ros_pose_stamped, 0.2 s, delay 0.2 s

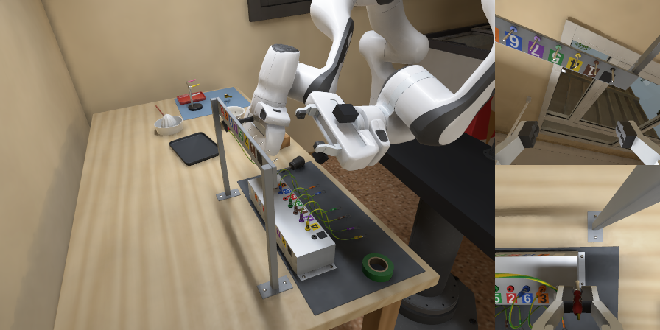R 702 -3 144, 38 7 -92, 8 -100 -4, 8. L 621 198 289, 97 13 20, -5 92 -38, 80. Camera 859 750 586, -15 -83 -53, -97 23 -9
right_pose: {position: {x: 0.7022, y: -0.0028, z: 0.1436}, orientation: {x: -0.980, y: -0.035, z: -0.193, w: 0.028}}
right_gripper: {position: 0.0076}
left_pose: {position: {x: 0.6213, y: 0.1977, z: 0.2886}, orientation: {x: -0.165, y: 0.612, z: -0.102, w: 0.767}}
left_gripper: {position: 0.0800}

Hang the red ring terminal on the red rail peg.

right_pose: {position: {x: 0.7265, y: 0.0151, z: 0.0991}, orientation: {x: -0.977, y: -0.047, z: -0.207, w: 0.011}}
right_gripper: {position: 0.0000}
left_pose: {position: {x: 0.6212, y: 0.1979, z: 0.2885}, orientation: {x: -0.165, y: 0.612, z: -0.102, w: 0.767}}
